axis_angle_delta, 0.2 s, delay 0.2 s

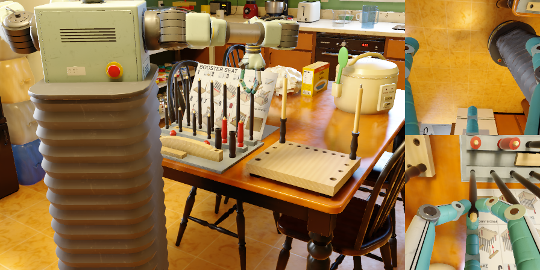R 450 -487 242, 0 0 -100, 89 46 0, 8, tips 0 -11 145, 11 6 146, -11 6 146. L 511 254 465, 0 0 -100, 0 -100 0, 142, tips 0 82 147, 71 -41 147, -71 -41 147. Base. Camera -1241 -329 712, 93 2 -36, 2 -100 -2

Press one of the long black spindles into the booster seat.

right position: -0.8 -2.4 6.7; rotation: 0.01 0.00 -1.00 2.3; gripper: 1.0; thumb: 0.0 1.9 -1.1; index: -2.4 -1.4 -1.8; middle: 2.3 -1.4 -1.8
left position: 0.0 0.0 0.0; rotation: -0.66 -0.74 -0.10 0.1
base: 0.0 0.0 0.0
